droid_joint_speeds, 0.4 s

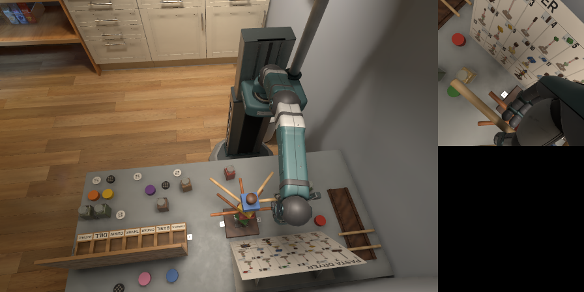R joints 11 56 39 100 -11, 613 -99 308, -79 4 -61, 61 4 -79, 19, tips 15 30 124, 21 64 125, 4 64 125. Torso joints 696. Base. Camera 843 -356 1115, -50 9 -86, 12 99 3

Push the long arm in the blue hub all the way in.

[-0.03, -0.06, 0.11, -0.08, 0.02, 0.80, 0.000, 0.000, 0.000, 0.000, 0.000, 0.000, 0.000, 0.000, 0.000, 0.000, 0.000, 0.000, 0.002]
